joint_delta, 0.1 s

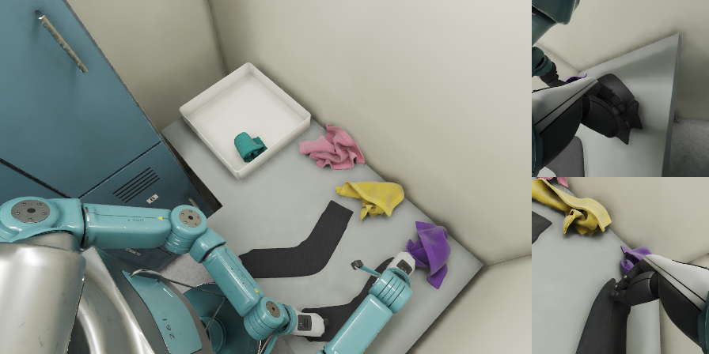R joints 41 13 -13 67 13 -63 10, 632 -270 831, 0 1 -100, 100 -4 0, 0, tips 12 45 124, 21 44 123, 1 50 126. L joints 52 -15 -91 74 15 -64 56, 352 -227 815, 2 -2 -100, -74 67 -2, 16, tips 16 -35 122, 21 -63 124, 4 -67 124. Torso joints 333. Base. Camera 323 -181 1744, 23 37 -90, 76 -64 -7

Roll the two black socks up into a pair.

Rt506526487i498485492m503489494 L500496500490501505498484t502480492i500513495m500508497 B500500500
